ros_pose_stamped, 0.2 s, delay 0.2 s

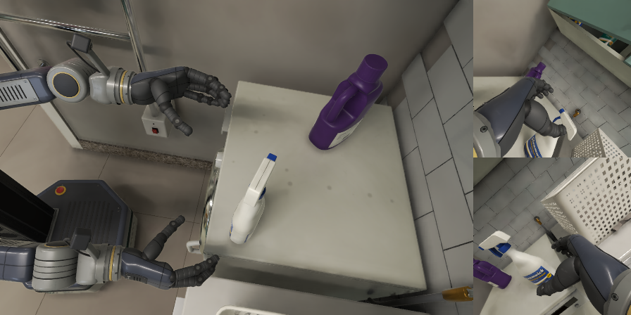R 609 -265 136, 74 62 -26, 64 -77 0, 90, tips 15 -6 124, 21 99 125, 4 100 125, -13 100 122, -28 98 106. L 629 -87 319, 72 -68 -16, -69 -71 -11, 80, tips 15 1 124, 21 -94 126, 4 -94 125, -13 -94 122, -28 -96 107. Camera 635 -408 697, 10 51 -85, 100 -5 9
right_pose: {position: {x: 0.6086, y: -0.2648, z: 0.1361}, orientation: {x: -0.747, y: -0.269, z: -0.573, w: 0.205}}
right_gripper: {position: 0.0903}
right_thumb: {thumb_x: 0.0151, thumb_y: -0.0061, thumb_z: 0.1244}
right_index: {index_x: 0.0210, index_y: 0.0990, index_z: 0.1254}
right_middle: {middle_x: 0.0038, middle_y: 0.0995, middle_z: 0.1254}
right_ring: {ring_x: -0.0129, ring_y: 0.1003, ring_z: 0.1218}
right_little: {little_x: -0.0277, little_y: 0.0980, little_z: 0.1057}
left_pose: {position: {x: 0.6295, y: -0.0868, z: 0.3186}, orientation: {x: 0.693, y: -0.318, z: 0.614, w: 0.206}}
left_gripper: {position: 0.0797}
left_thumb: {thumb_x: 0.0153, thumb_y: 0.0006, thumb_z: 0.1242}
left_index: {index_x: 0.0214, index_y: -0.0940, index_z: 0.1257}
left_middle: {middle_x: 0.0039, middle_y: -0.0943, middle_z: 0.1252}
left_ring: {ring_x: -0.0125, ring_y: -0.0944, ring_z: 0.1219}
left_little: {little_x: -0.0281, little_y: -0.0958, little_z: 0.1067}

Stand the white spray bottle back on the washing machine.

finished: true
